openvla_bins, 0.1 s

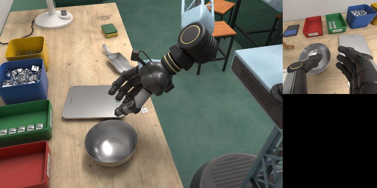R -60 24 741, -75 56 36, -6 -59 80, 44, tips 0 -35 176, 30 33 178, 0 33 178, -30 33 178. Camera 653, 0 -73 -68

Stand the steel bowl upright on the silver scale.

127 130 129 128 128 128 74 128 128 128 128 128 128 128 128 128 128 128 128
